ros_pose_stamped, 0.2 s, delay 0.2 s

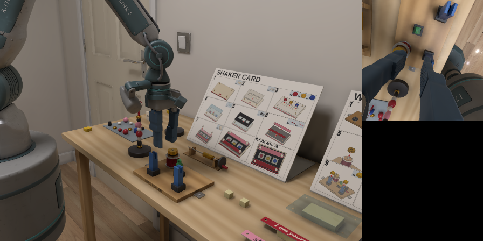R 440 -122 909, 1 -1 -100, -95 -32 0, 32. Base. Camera 177 -872 1245, 38 87 -32, 92 -40 2
pose: {position: {x: 0.4402, y: -0.1220, z: 0.9086}, orientation: {x: 0.812, y: -0.584, z: 0.004, w: 0.001}}
gripper: {position: 0.0317}
base: {forward: 0.0000, left: 0.0000, turn_left: 0.000}

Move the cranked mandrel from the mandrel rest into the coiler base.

pose: {position: {x: 0.5364, y: -0.1107, z: 0.9088}, orientation: {x: 0.809, y: -0.587, z: 0.003, w: 0.001}}
base: {forward: -0.0001, left: -0.0001, turn_left: -0.001}
